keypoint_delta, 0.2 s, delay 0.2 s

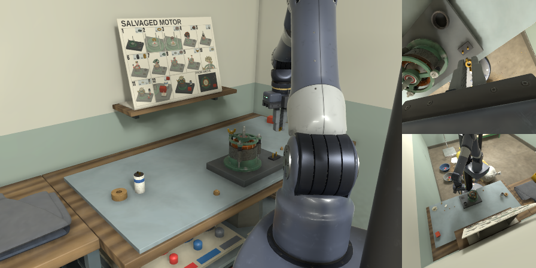R 258 366 1043, 1 100 1, 94 -1 34, 12. Base. Camera 514, 0 35 94, 100 0 0

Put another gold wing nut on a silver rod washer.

R438472469511499504488500496 B500500500
